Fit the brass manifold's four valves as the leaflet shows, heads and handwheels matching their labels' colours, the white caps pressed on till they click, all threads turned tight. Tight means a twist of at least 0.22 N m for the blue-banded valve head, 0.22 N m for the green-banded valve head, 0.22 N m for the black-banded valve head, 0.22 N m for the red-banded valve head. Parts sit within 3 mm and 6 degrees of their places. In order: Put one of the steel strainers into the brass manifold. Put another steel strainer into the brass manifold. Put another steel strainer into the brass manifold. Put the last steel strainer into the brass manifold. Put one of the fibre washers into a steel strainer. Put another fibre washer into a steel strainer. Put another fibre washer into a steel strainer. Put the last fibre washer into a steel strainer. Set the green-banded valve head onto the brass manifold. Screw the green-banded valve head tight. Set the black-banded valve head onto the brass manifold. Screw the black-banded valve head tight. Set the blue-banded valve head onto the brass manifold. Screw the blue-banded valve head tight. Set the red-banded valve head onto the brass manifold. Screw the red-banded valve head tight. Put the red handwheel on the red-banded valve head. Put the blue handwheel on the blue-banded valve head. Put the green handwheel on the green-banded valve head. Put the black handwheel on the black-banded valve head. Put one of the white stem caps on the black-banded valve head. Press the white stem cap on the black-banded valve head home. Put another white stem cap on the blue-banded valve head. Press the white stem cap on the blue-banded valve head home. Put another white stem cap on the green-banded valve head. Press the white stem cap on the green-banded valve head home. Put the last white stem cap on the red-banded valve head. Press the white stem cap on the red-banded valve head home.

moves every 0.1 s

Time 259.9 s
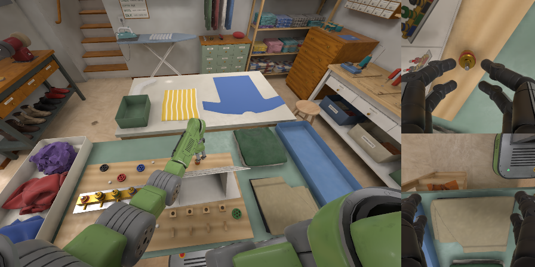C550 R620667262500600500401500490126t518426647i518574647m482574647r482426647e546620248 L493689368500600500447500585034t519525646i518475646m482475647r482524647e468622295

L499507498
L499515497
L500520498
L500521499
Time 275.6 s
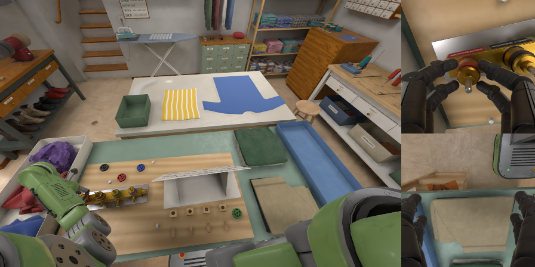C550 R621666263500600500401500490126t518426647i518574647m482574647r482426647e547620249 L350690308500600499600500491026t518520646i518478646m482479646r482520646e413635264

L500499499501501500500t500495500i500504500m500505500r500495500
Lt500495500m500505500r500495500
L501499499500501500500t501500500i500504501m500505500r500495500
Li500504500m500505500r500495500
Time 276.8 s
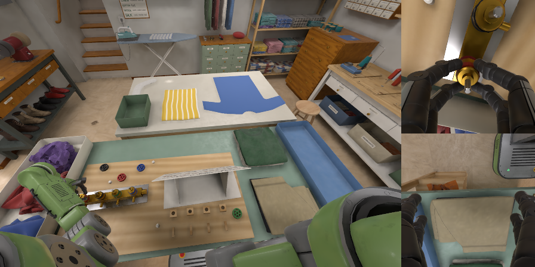C550 R621666263500600500401500490126t518426647i518574647m482574647r482426647e547620248 L350690308500600500532500405014t519515646i518484646m482488645r482511646e413635263

L501499499500559500500i500515494
L501498499500558500500
L501498498500558500500
L502499498500559500500
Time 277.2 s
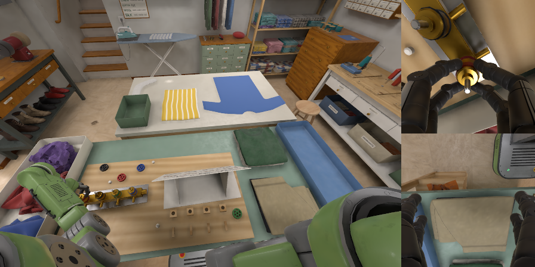C550 R621666263500600500401500490126t518426647i518574647m482574647r482426647e547620248 L350690308500600500447500415014t519514646i518484646m482488646r482511646e413634263

L502499498500559500500
L502498498500559500500
L501498497500558501500
L501499497500558501500
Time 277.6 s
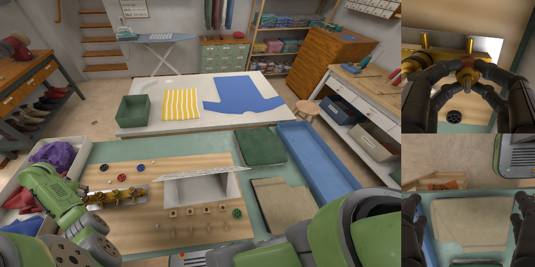C550 R621666262500600500401500490126t518426647i518574647m482574647r482426647e547620248 L350690308500600500401500488014t519514646i518484646m482488646r482511646e413633263

L501498497500559500500
L501498497500559500500
L500499497500558501500
L500498497500558501500
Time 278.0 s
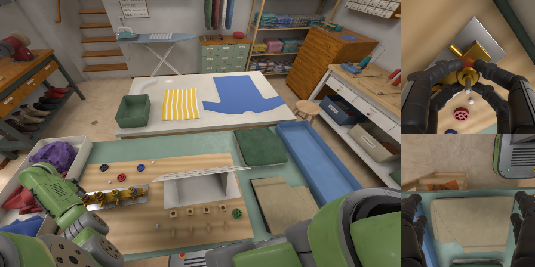C550 R621666262500600500401500490126t518426647i518574647m482574647r482426647e547620248 L350690308500600500428500569014t519515646i518485646m482488645r482512646e413632263

L500498497500559500500
L499499497500559500500
L499498497500558500500
L499498498500559501500
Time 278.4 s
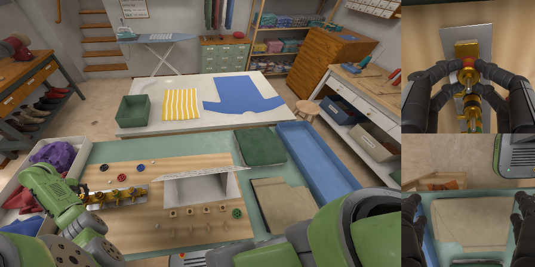C550 R620666263500600500401500490126t518426647i518574647m482574647r482426647e547620248 L350690308501600500508500600014t519515646i518485646m482488645r482512646e413630263

L499498498500559501500
L499498498500559500500
L499499498500559500500t500489495m500512495
L499498499500555500500
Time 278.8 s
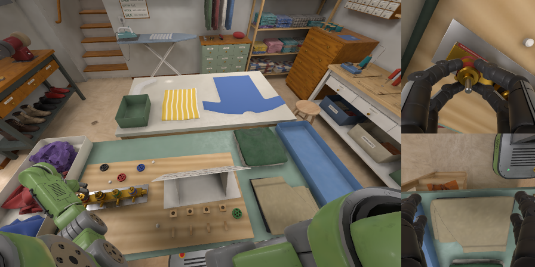C550 R620666263500600500401500490126t518426647i518574647m482574647r482426647e547620248 L350690308500600500582500557014t519515646i518485646m482489645r482512646e413628263

L499498499500534500500
hold
Lt499491497i500512495m500509496r500489495
L500498499500500500500t499490496i500514494m500511495r500487494
Li500515493
Lt499491496i500513494m500509496r500489495
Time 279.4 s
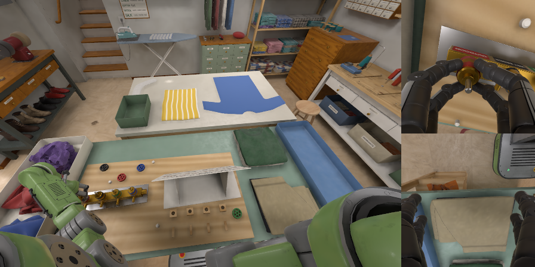C550 R621666263500600500401500490126t518426647i518574647m482574647r482426647e547620248 L350690308501600500592500539014t519515646i518485646m482488645r482512646e413627263

Lt499495498i500508497m500505498r500493497
Lt500498499i500503499m500502499r500498499
Lt501500500i500499500m500499500r500501500
Lt500501500i500499500
L500499499500499500500t500501500i500498500m500499500r500501500
Lt499502500i500498500m500498500r500502500
L501499500500495500500t499505500i500494500m500493500r500507500
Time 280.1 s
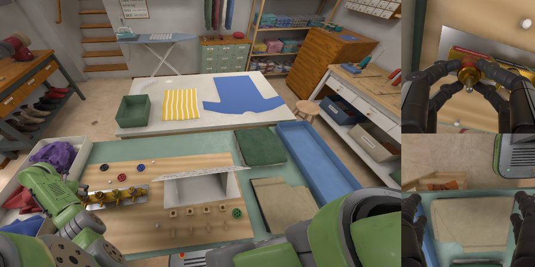C550 R620666263500600500401500490126t518426647i518574647m482574647r482426647e547620249 L350690308500600499592500540020t520518646i518482646m482486646r482515646e413627264

L501499500500475501500t499508500i500492501m500489501r500510500
L501499499500453501500i500495501r500509500
L501500499501443500500t500502500i500497500m500495500r500505500
L500499499501442500500r500501500
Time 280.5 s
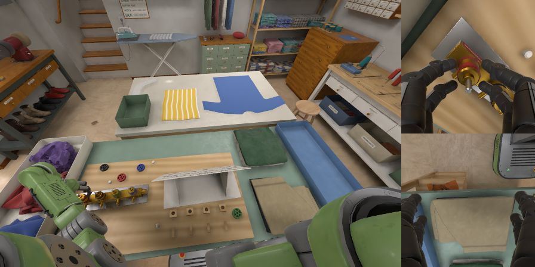C550 R620666263500600500401500490126t518426647i518574647m482574647r482426647e547620249 L350690308500600500554500584033t519526647i518476647m482476647r482525646e413629263

L500499499500442500500
L501499499500441500500
L501499499500441500500
L501499499500442500500
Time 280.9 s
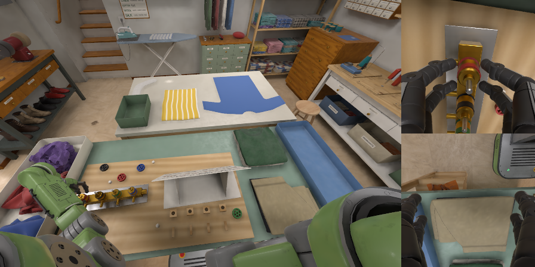C550 R621666263500600500401500490126t518426647i518574647m482574647r482426647e547620249 L350690308500600500469500595033t519524647i518476646m482476646r482525646e413630263

L501499499500441500500
L501500499500441500500
L501500499500441500500
L500499499500441500500
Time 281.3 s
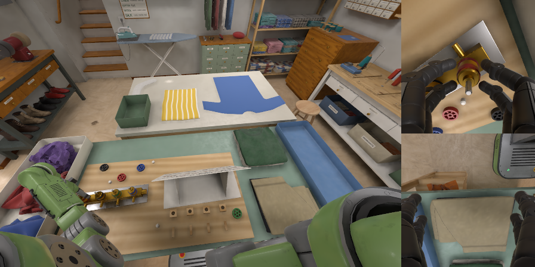C550 R620666263500600500401500490126t518426647i518574647m482574647r482426647e547620249 L350690308500600500406500535033t519524647i518475646m482476646r482525646e413632263

L500499499500442500500
L501499499500442500500
L501499499500441500500
L501499500500441500500
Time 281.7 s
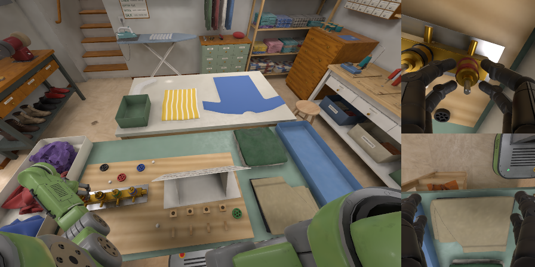C550 R621666263500600500401500490126t518426647i518574647m482574647r482426647e547620249 L350690308500600500414500450033t519524647i518475646m482476646r482525646e413633263

L500499500500442500500
L500499499500442500500
L500499499500441500500
L501499499500441500500
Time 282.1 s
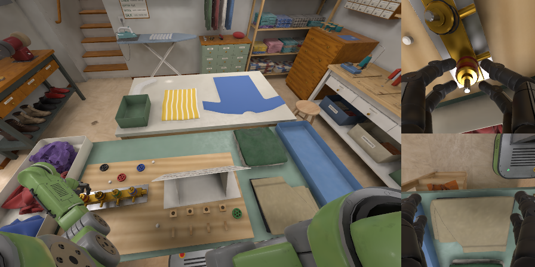C550 R621666263500600500401500490126t518426647i518574647m482574647r482426647e547620249 L350690308500600500484500401033t519524647i518475646m482476646r482525646e413634264

L501500499500441500500
L501499499500441500500
L501499499500442500500
L501499499500441501500
